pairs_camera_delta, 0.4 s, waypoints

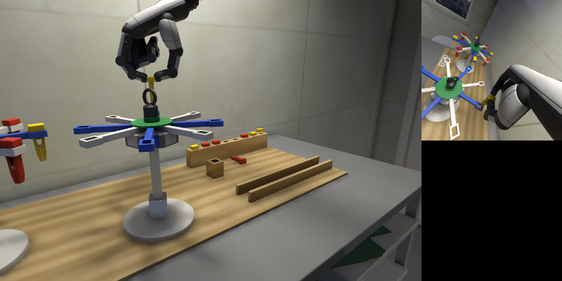R -136 -131 600, -2 96 27, -98 3 -17, 3, tips 24 49 154, 26 83 156, 9 64 89, -14 61 79, -31 59 72. Base. Camera 329, -2 -96 -29

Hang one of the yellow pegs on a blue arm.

position x=+3 y=+19 z=+5 rotation rx=+0.8 ry=+2.3 rz=+0.8 grip=-3 thumb thumb_x=+1 thumb_y=+8 thumb_z=-3 index index_x=+1 index_y=-8 index_z=-4 middle middle_x=+0 middle_y=+0 middle_z=+0 ring ring_x=+0 ring_y=+0 ring_z=+0 little little_x=+1 little_y=+0 little_z=+0 | base forward=+0 left=+0 turn_left=+0.0
